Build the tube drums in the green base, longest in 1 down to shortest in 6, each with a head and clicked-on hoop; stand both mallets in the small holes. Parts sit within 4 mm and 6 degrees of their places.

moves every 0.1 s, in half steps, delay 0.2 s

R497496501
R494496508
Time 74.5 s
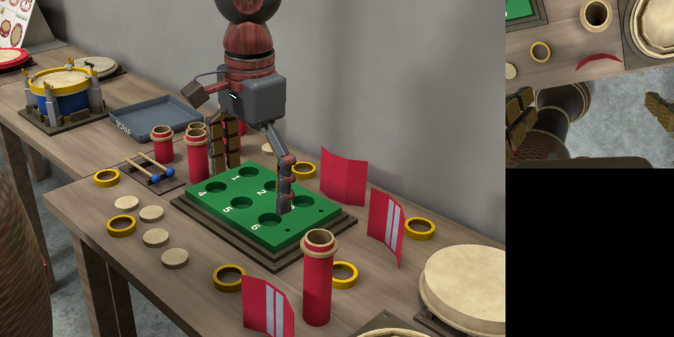C530 R498609427500600500557500418132e418472425

R489496521
R476496546500496500500
R465496572500494500500
R456496592501494498500
R451496603501494498500
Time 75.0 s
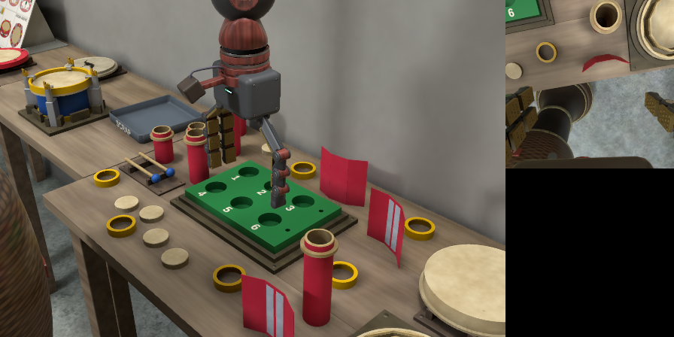C530 R495609436500600500558500419132e415471428

R450496605500494500500
R452496606502492501500
R452498606502492501500
R452496606502492501500
R450496605502494501500
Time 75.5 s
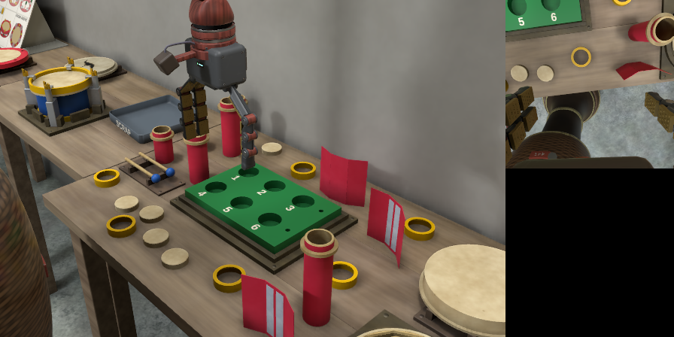C530 R483609462501600499563499422132e409469437

R451498603502494501500
R453498598504494502500
R459498589504494502500
R471496568504494502500
R479498543502496501500
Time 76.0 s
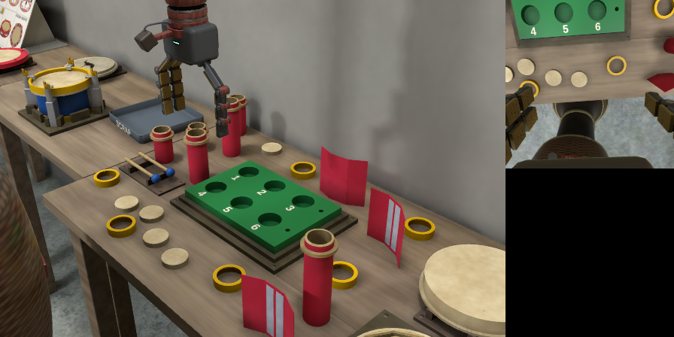C530 R471609487501600499567499425132e405469445

R489496519
R496498505
hold
hold
hold
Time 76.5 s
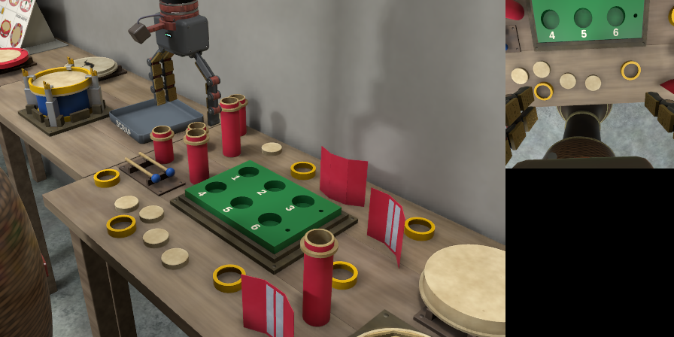C530 R468609494500600500568499427132e405469448

hold
hold
R498494495
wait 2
R500496496
hold
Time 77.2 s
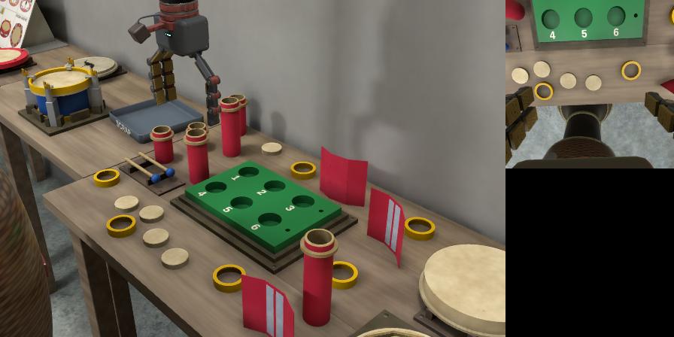C530 R468608493500600500568500427132e404469447

hold
B501500500
B506502500
B515505500
B524508500
B530509500
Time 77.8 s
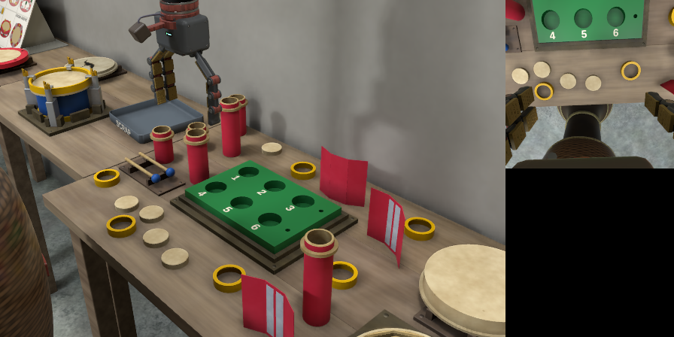C530 R469608495501600500568500427132e406469450

B531509500
B527508500
B519506499
hold
hold
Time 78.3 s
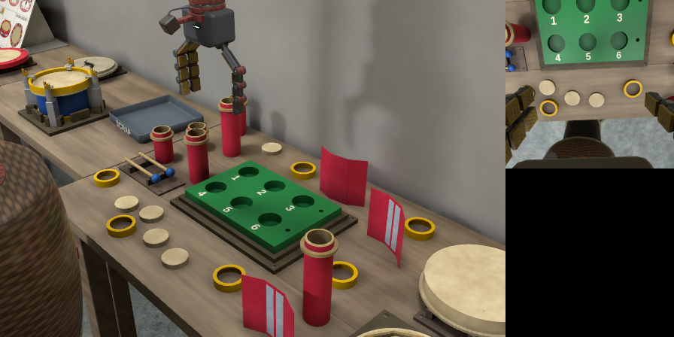C530 R480609507500600499568500427132e414469460

hold
hold
hold
hold
hold
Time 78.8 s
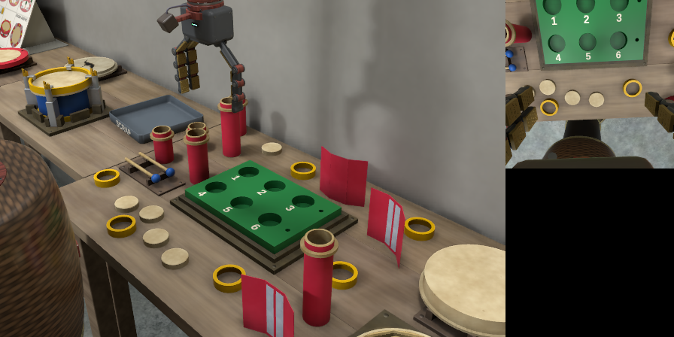C530 R479608506500600500568500427132e415469461

hold
hold
hold
R500496496500500500460
R506486492500500500460
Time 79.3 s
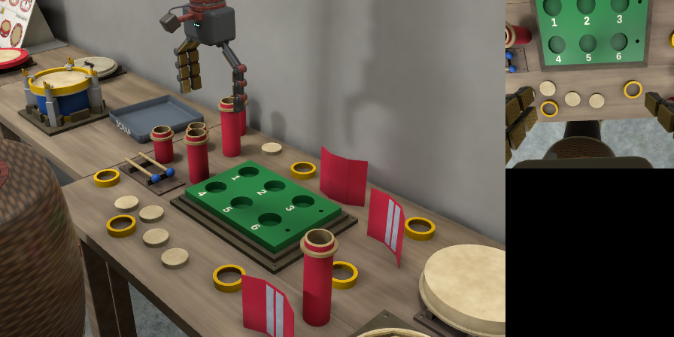C530 R479608506500600500568500427132e415469460

R513478480500500500460
R530480452
R545494421500500500460
R557508403500500500460
R563518399500500500460
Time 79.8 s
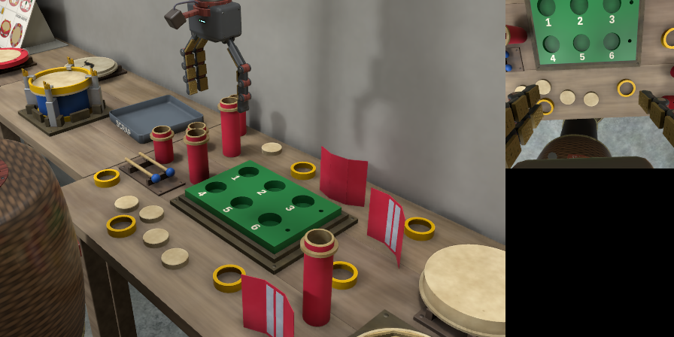C530 R485606498500600500568500427113e416468457

R565522400500500500461
R563522399
R563520399
R562522398
R563522399
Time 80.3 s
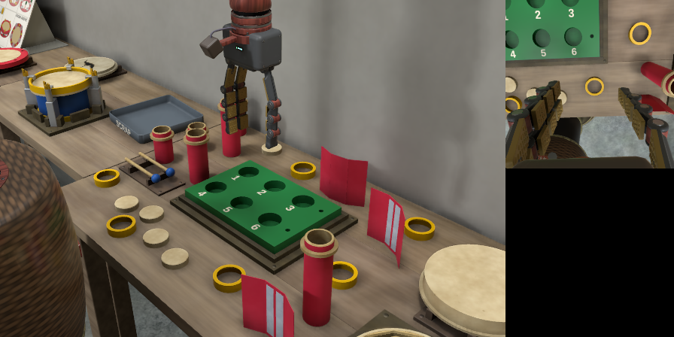C530 R501611474499600501568501427066e426472450

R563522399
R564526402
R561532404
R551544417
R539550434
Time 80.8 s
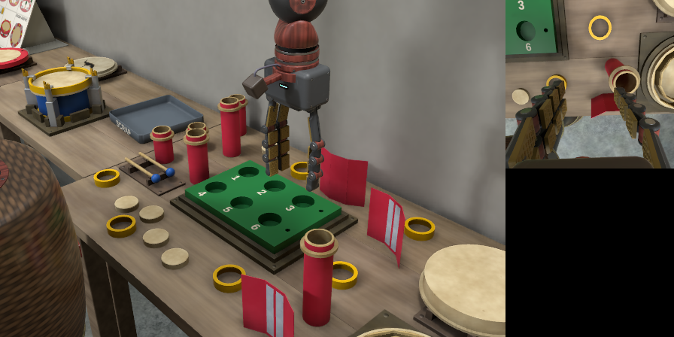C530 R518618449499600501568502427065e440478441

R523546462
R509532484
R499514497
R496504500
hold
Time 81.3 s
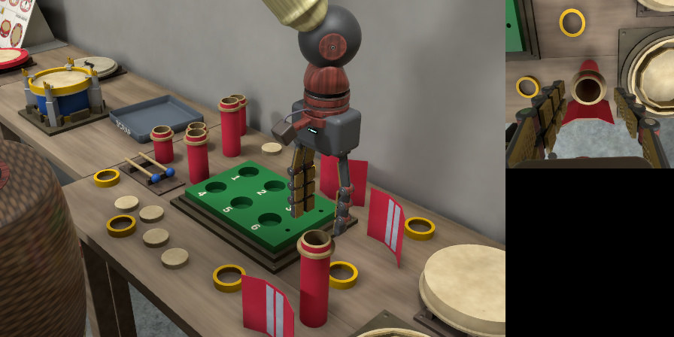C530 R524628439500600501568501427065e448485437

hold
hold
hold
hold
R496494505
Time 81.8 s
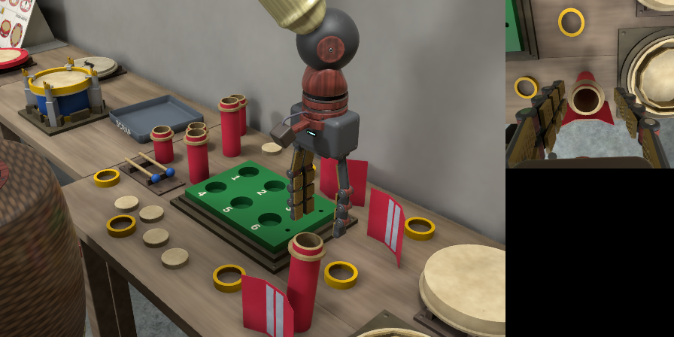C530 R524628439500600500568500427065e448485437

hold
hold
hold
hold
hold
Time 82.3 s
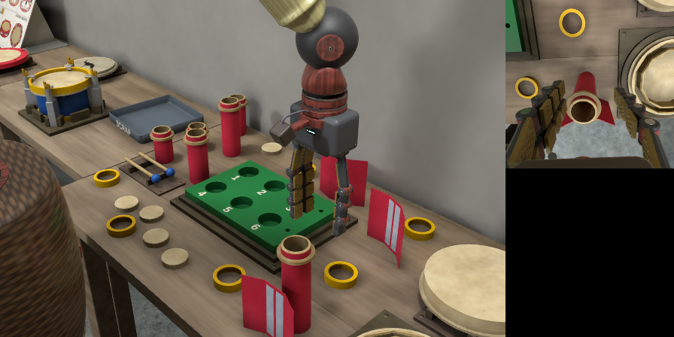C530 R524628440500600500568500427065e448485438

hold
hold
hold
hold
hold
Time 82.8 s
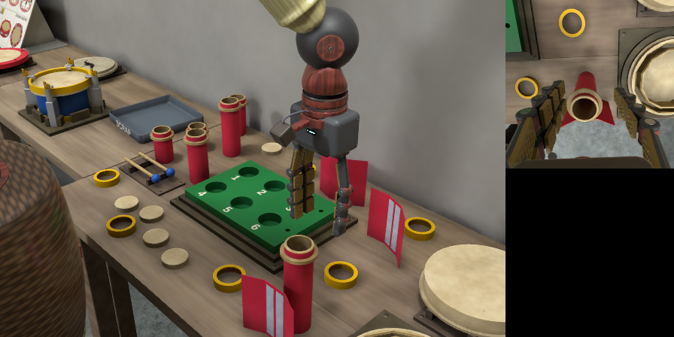C530 R524628440500600500568500427065e448485438

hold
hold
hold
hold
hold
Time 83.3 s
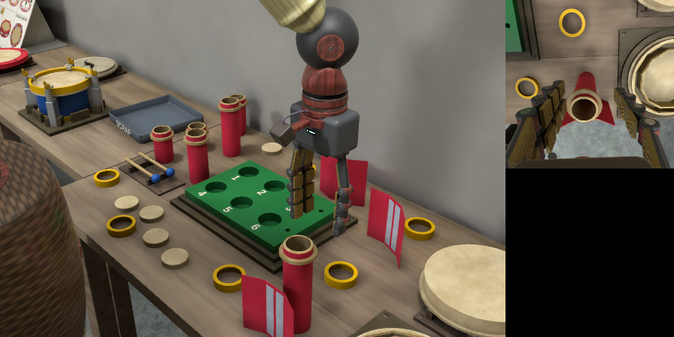C530 R524628440500600500568500427065e448485438

R492482499
R485472495
R463476484
R443494475
R452512479
R476520490
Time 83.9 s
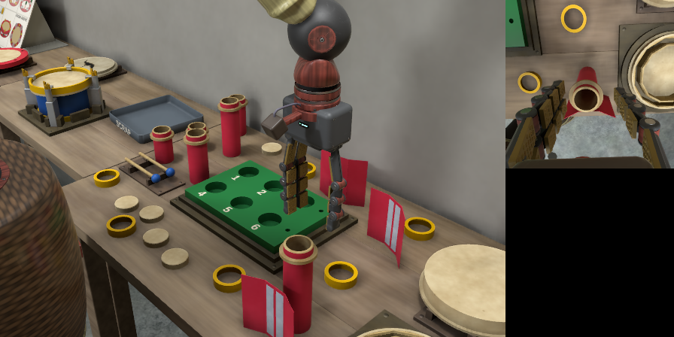C530 R518625437500600500568500427065e443481436

R494518499
R499506502
hold
hold
hold
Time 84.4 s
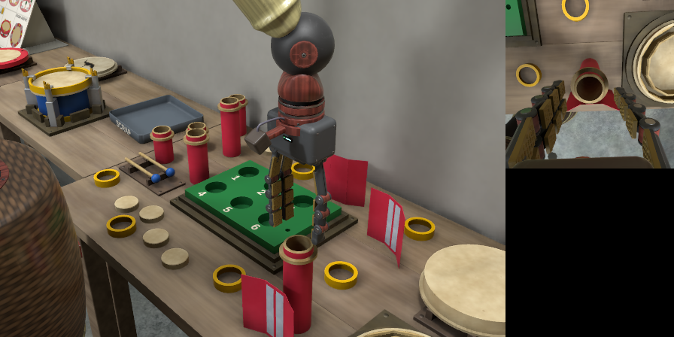C530 R516628436500600500568500427065e443482436

hold
R498504499
R498514499
R497526501
R497532501
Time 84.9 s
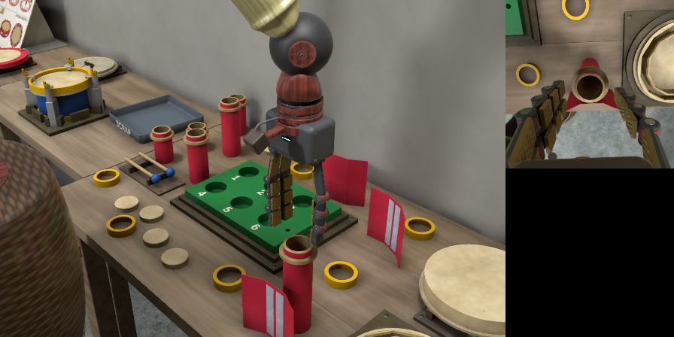C530 R515630435500600500568500427065e444483436

R496528500
R496518500498500499478
R496508500
hold
R497498501
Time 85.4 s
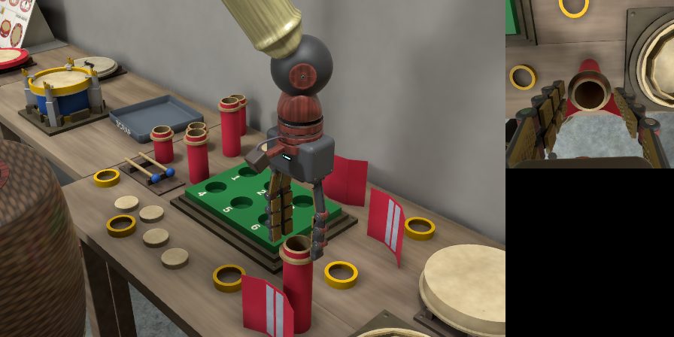C530 R515636435500600500568500427065e447486436

hold
hold
hold
hold
hold
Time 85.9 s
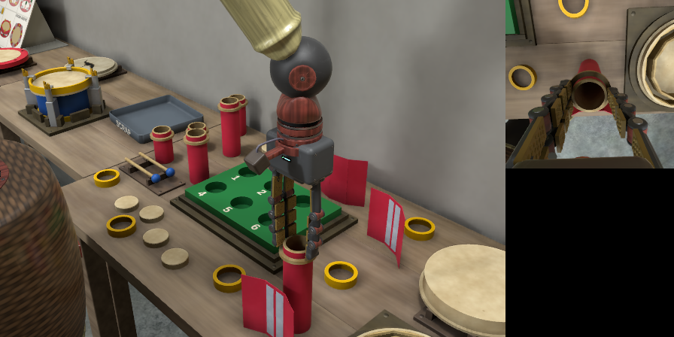C530 R515636436500600500568500427046e447486436

R497496501500500500495
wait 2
R497482503
R494466513
R490446539
R481442568
R478448595
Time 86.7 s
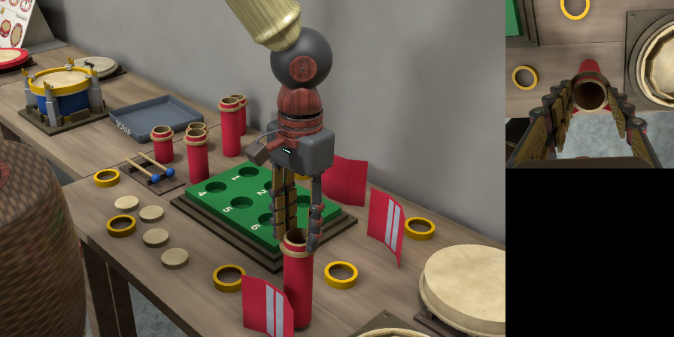C530 R515632437500600500568500427046e446485436

R476464610
R476478616502500501500
R478484617
R476486616
R475488618
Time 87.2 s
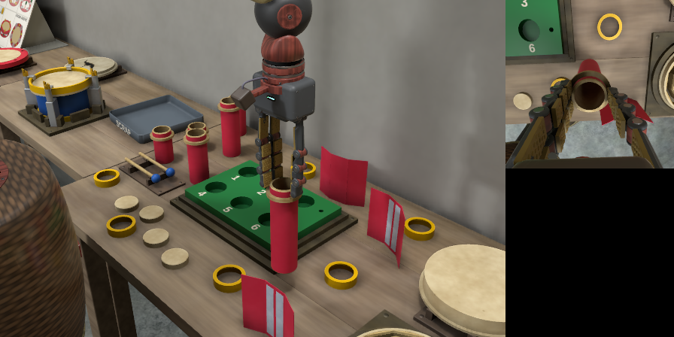C530 R509623465500600499568499427046e437478449

R475488618
R475488618
R475488618
R477490619
R478490617
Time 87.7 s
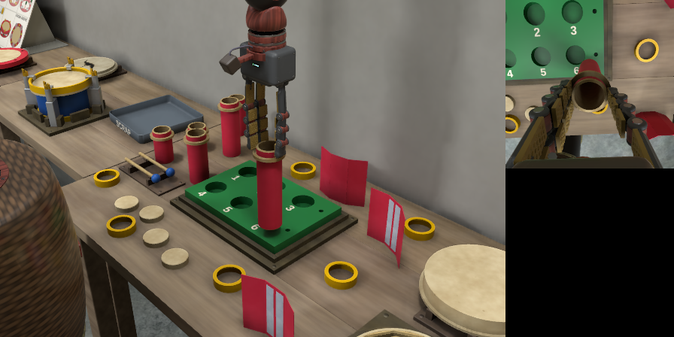C530 R503620495500600499568499427046e434478462

R478490617
R478488617
R478488617
R477490614
R477496612
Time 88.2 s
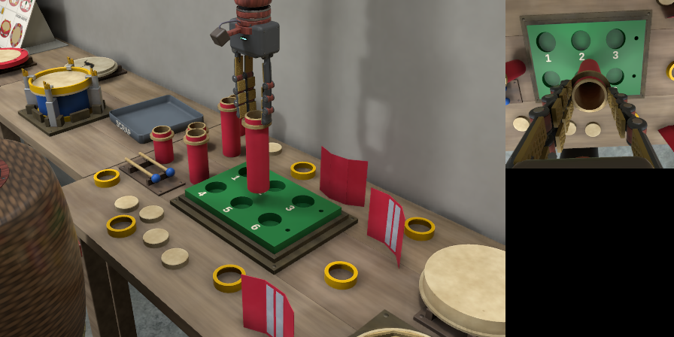C530 R497618525500600499568499427046e433482476

R480506602
R485518585
R490526552
R497524523
R499514502
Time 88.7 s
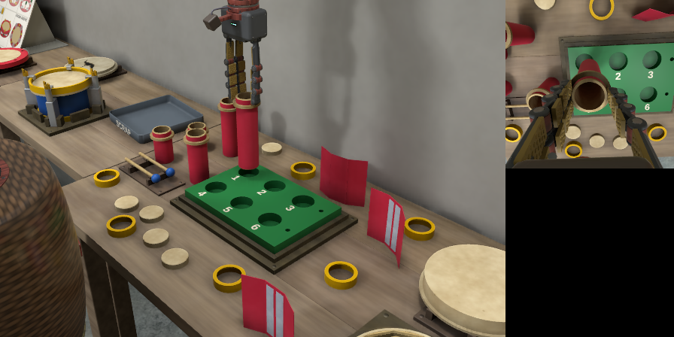C530 R493621549500600499568499427046e433488489

R500502496
hold
hold
hold
hold
